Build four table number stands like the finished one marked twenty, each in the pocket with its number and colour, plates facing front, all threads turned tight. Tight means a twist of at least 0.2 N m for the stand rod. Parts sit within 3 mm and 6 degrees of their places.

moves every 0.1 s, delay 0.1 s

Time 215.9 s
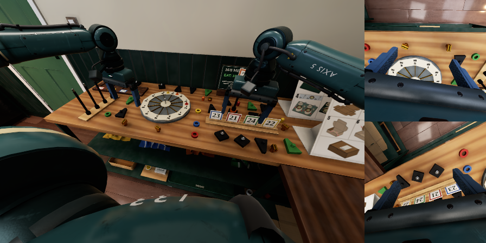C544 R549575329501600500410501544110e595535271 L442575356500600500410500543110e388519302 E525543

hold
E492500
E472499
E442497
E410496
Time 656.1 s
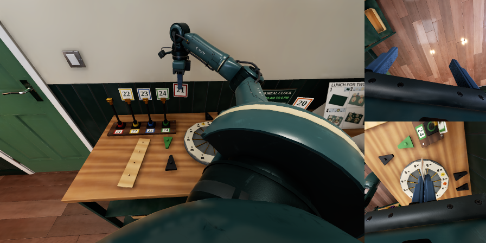C541 R494570391500600499513501599001e549545351 L378577181500600500449500414110e414555123 E447540

R485496504
hold
hold
R501501500
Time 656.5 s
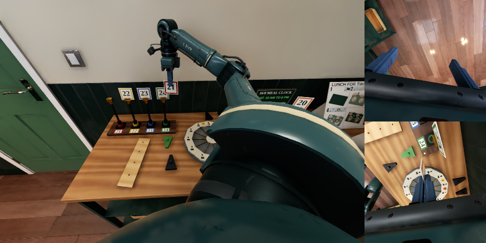C541 R485567393500600500513500599001e541541353 L378576181500600500449500414110e413554123 E447540

hold
hold
B503502502
B511509507
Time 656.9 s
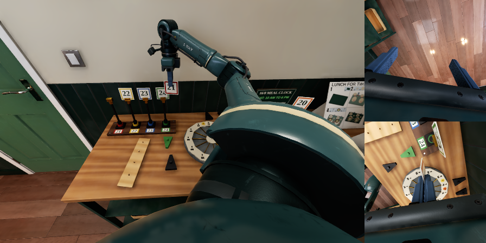C541 R485568393500600500513500599001e542542353 L378576181500600500449500414110e413554123 E447540

R499500500500501500500 B523518514
B532524519
B535527522
B533526520
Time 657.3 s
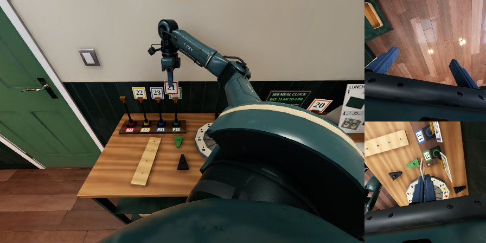C541 R485568393500600500514500599001e546542352 L378577181500600500449500414110e415554124 E447540

B525520515
B514511509
R502500500 B508505505
B513508508
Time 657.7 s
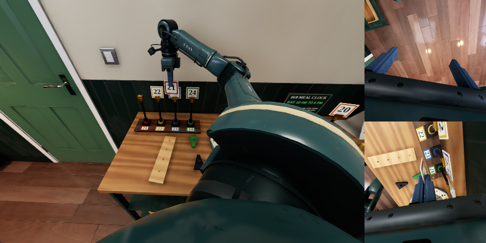C541 R486568393500600500514500599001e543542353 L378577181500600500449500414110e414554123 E447540

B526516516
B537523522
B541526524
B536523521
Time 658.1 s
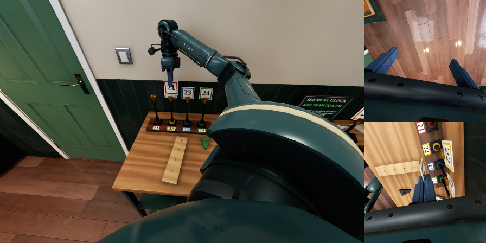C541 R485568393500600500514500599001e546542352 L378577181500600500449500414110e416554123 E447540

B524516515
B510507506
hold
hold
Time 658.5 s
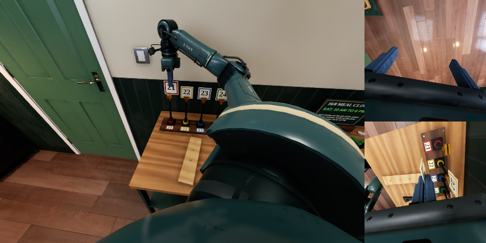C541 R485568393500600500514500599001e542542353 L378577181500600500449500414110e414554123 E447540

hold
hold
hold
hold
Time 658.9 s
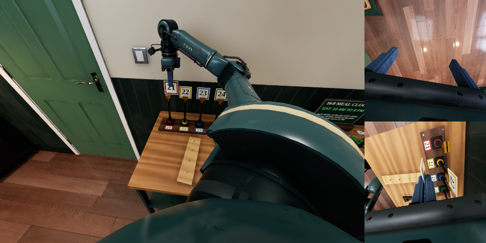C541 R485568393500600500514500599001e542542353 L378577181500600500449500414110e414554123 E447540

hold
hold
R496503509
R492506520
R487509529
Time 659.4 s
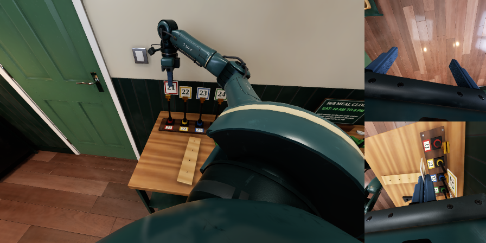C541 R485568394500600500514500599001e541542353 L378576181500600500449500414110e413554123 E447540

R485511532500499500500
R489511525
R493509516
R497505508
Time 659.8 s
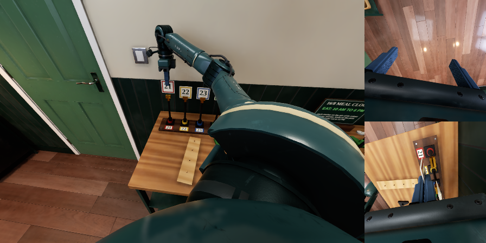C541 R480573406500600499513501599001e528540354 L378576181500600500449500414110e414554123 E447540

R499501503
hold
hold
R500506505500501500500
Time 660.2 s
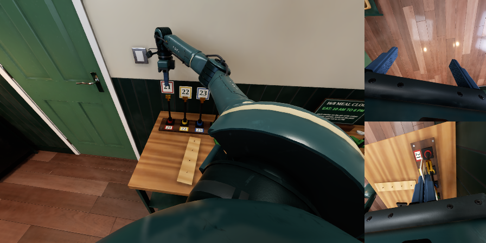C541 R479574409500600500513500599001e526540354 L378576181500600500449500414110e413554123 E447540

R500511510
R500513508
R500511503
R500511501
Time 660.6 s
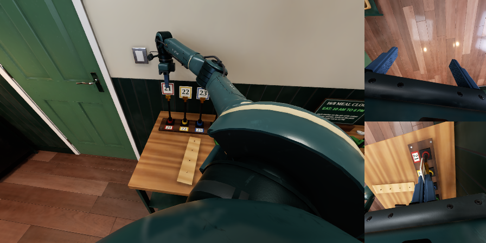C541 R479578411500600500514500599001e523541354 L378576181500600500449500414110e414554123 E447540

R500511501
R500507501
R500502500
hold
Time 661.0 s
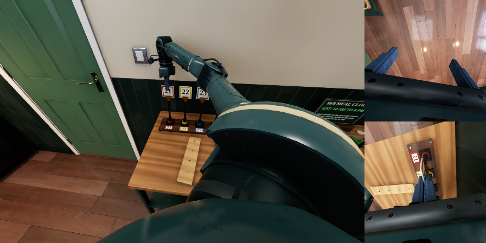C541 R479582412500600500514500599001e524543354 L378576181500600500449500414110e413554123 E447540

hold
R500500500500500500535
hold
hold
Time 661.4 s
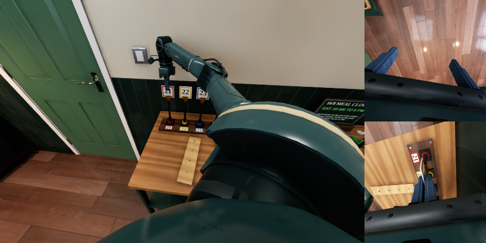C541 R479582412500600500514500599007e524543354 L378576181500600500449500414110e413554123 E447540

hold
hold
hold
hold
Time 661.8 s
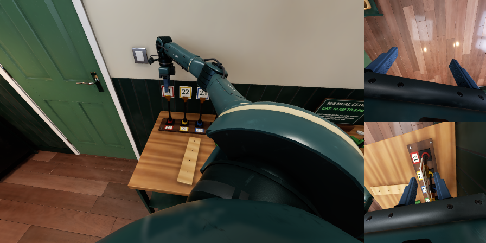C541 R479582412500600500514500599036e524543354 L378576181500600500449500414110e413554123 E447540

R500499500
R500497500
R500487500
R502478499
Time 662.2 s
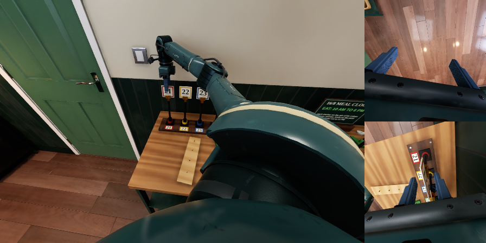C541 R479581412500600500514500599036e524542354 L378576181500600500449500414110e413554123 E447540

R510474492
R521477485
R534486478
R541495472500500500500
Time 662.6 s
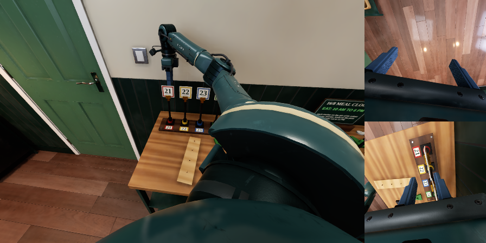C541 R485570407500600500514500599036e530540354 L378577181500600500449500414110e414554123 E447540

R542500470
R539501472
R529502478
R519503486
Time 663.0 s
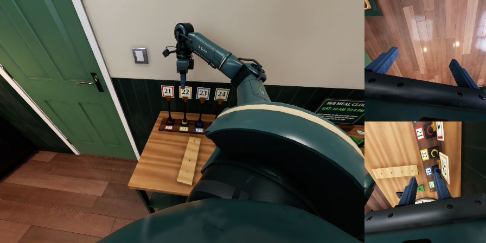C541 R502570395500600501514499599036e553543350 L378576181500600500449500414110e413554123 E447540

R509503493
hold
hold
hold
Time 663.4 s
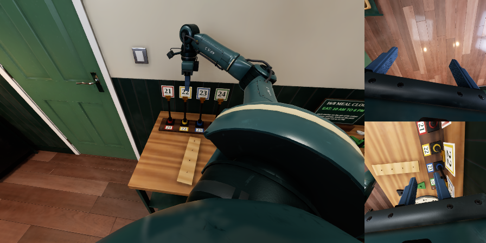C541 R506571392500600500514500599036e560543347 L378576181500600500449500414110e413554123 E447540

R499502514
R498504528
R496505535
R496506534
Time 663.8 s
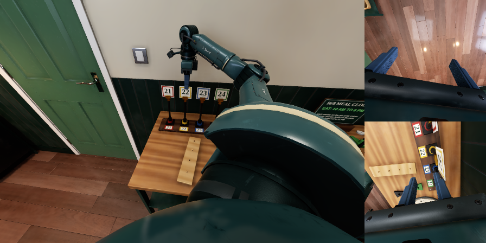C541 R505572400500600499514501599036e556543349 L378576181500600500449500414110e413554123 E447540

R498512522
R499518509
R500520503
R500518501
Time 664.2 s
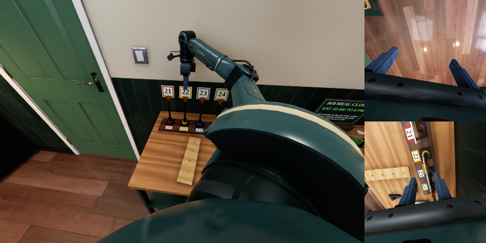C541 R504578408500600500513500599036e548544351 L378576181500600500449500414110e413554123 E447540

R500511500
hold
hold
R500500500500500500464
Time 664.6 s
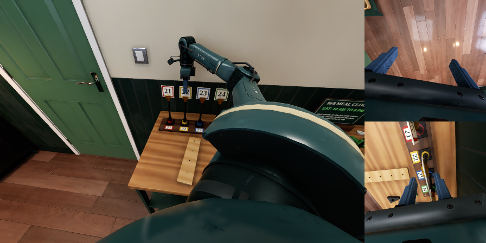C541 R504582408500600500514500599036e550545351 L378576181500600500449500414110e413554123 E447540

hold
hold
hold
hold
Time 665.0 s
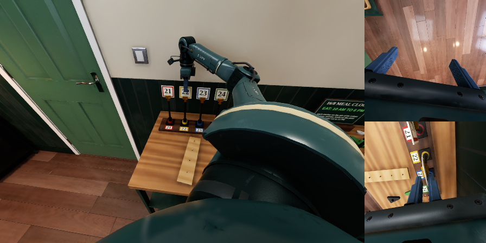C541 R504582408500600500514500599008e550545351 L378576181500600500449500414110e413554123 E447540

hold
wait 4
R499500500
R499500501
hold
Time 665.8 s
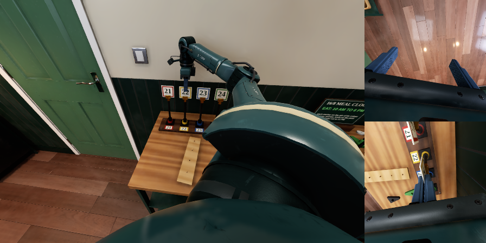C541 R504582408500600500514500599001e550545351 L378576181500600500449500414110e413554123 E447540

hold
hold
R500500500500500500517
hold
hold
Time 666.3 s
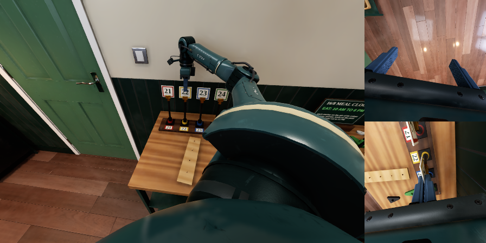C541 R504582408500600500513500599003e549545351 L378576181500600500449500414110e413554123 E447540

hold
hold
hold
R500499500
hold
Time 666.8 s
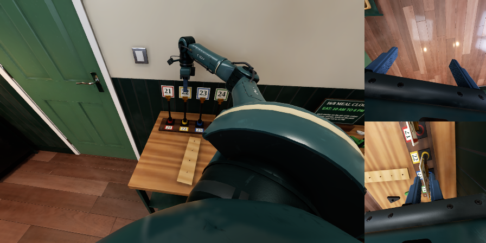C541 R504582408500600500513500599018e549545351 L378576181500600500449500414110e413554123 E447540

R500491500
R500478500
R509472495
R526476486
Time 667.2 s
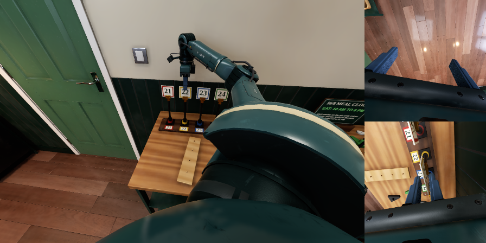C541 R504577408500600500514500599018e548544351 L378576181500600500449500414110e413554123 E447540

R542485478
R550494473
R552499471500499500500
R552500471
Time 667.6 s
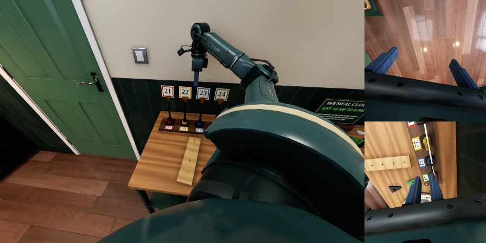C541 R520570399500600500514500599018e564542345 L378576181500600500449500414110e413554123 E447540

R553501471e548497465
R553501471e541496463
R552502471e539487457
R552501471e536475451
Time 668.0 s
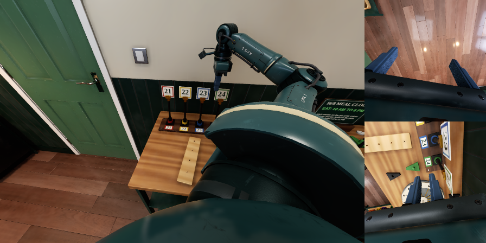C541 R543570386500600500513500599018e585541329 L378577181500600500449500414110e413554123 E447540

R552499472e530469448
R550499473e523479452
R543500477
R531501483500500500500
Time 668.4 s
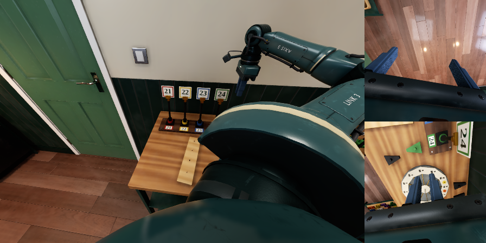C541 R565570374500600500513500599018e598530308 L378577181500600500449500414110e413554123 E447540

R519501490
R508500496
hold
hold
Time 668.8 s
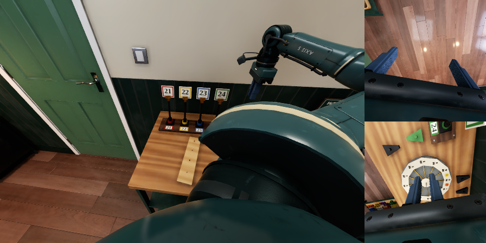C541 R575570368500600500513500599018e601530299 L378576181500600500449500414110e413554123 E447540

hold
hold
hold
hold
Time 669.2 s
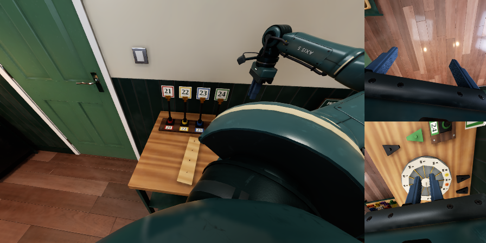C541 R574570368500600500513500599018e601530299 L378576181500600500449500414110e413554123 E447540

hold
hold
hold
hold
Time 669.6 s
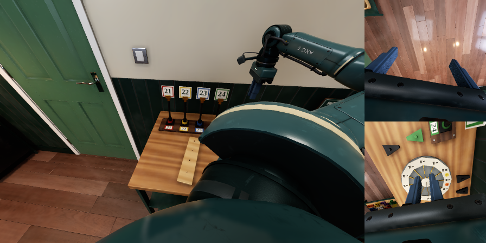C541 R574570368500600500513500599018e601530300 L378576181500600500449500414110e413554123 E447540

done
